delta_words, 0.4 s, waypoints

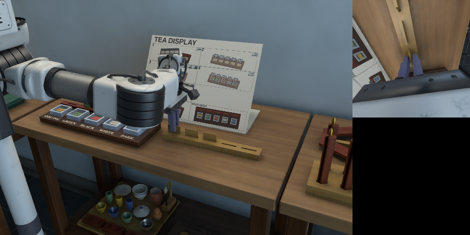R -29 531 964, 0 100 0, -45 0 -89, 10. Base. Camera 1377, -2 46 89, 100 4 0

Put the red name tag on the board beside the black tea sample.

R up 4 close 10 B500500500
